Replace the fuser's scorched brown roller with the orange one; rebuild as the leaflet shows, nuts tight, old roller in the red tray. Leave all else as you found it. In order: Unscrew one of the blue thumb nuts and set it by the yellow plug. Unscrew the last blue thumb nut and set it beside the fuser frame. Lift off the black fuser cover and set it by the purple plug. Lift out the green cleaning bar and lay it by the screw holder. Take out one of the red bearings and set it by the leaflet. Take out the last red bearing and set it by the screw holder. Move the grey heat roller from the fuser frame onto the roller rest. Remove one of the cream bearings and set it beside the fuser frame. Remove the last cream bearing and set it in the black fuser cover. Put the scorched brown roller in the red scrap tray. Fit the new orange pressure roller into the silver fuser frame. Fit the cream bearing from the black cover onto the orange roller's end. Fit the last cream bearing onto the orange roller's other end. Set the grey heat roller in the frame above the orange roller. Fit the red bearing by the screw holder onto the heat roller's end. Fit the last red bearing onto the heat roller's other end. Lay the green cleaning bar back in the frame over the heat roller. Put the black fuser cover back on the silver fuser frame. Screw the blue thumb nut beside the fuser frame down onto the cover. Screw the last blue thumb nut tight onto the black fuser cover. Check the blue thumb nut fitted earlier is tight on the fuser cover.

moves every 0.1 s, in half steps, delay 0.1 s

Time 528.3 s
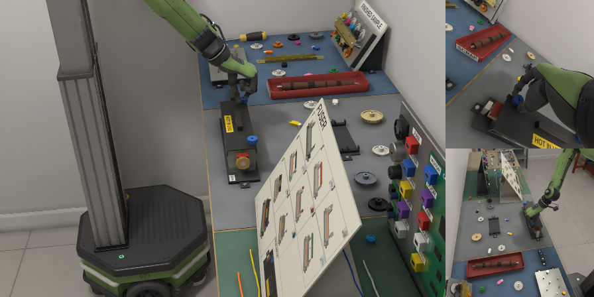C532 R504687612500600500600500508004t502531625i526556625m507544570r490542561e446583573

Rt513511497i494492496
Rt513512497i494492496
Rt512513496i495490496
Ri496489496
Rt508514496
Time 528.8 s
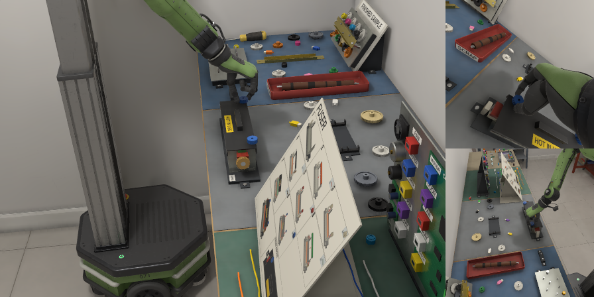C532 R504687612500600500600500508010t512527625i518561625m507544570r490542561e446583573

Rt503510497i500492497
Rt501501499i501500499
Rt500496500i500505500
Rt500496500
hold
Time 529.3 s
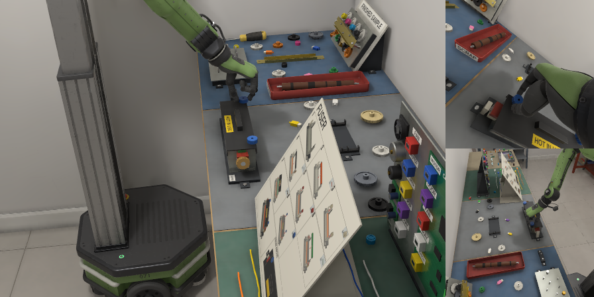C532 R504687612500600500600500508014t515525625i516564625m507544570r490542561e446583573

hold
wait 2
Rt500501500i500502500m500500502r500499502
Rt500502500m500499504r500498504
hold
Rt500506500i499497501r500499503
